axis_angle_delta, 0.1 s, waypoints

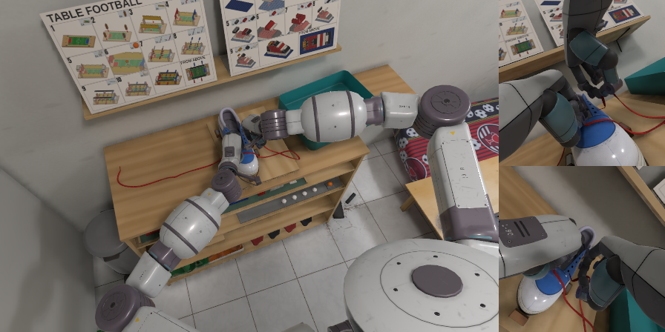R 833 -17 889, 3 -14 -99, 99 15 1, 0, tips 25 50 133, 31 63 135, 9 56 79. L 864 46 867, 59 -33 -74, -74 16 -66, 0, tips 30 -54 100, 26 -60 154, 8 -54 93. Base. Camera 176 271 1826, 51 -20 -84, -37 -93 0

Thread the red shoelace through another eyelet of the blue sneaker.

right position: 0.0 0.1 0.0; rotation: -1.00 0.02 -0.04 1.2; thumb: 0.1 0.8 -0.4; index: -0.2 -0.8 -0.6; middle: 0.0 -0.2 0.1
left position: 0.1 0.0 -0.3; rotation: 0.81 0.53 0.26 0.1; thumb: 0.1 -0.1 0.0; index: 0.0 0.1 0.0; middle: 0.0 0.0 0.1
base: 0.0 0.0 0.0
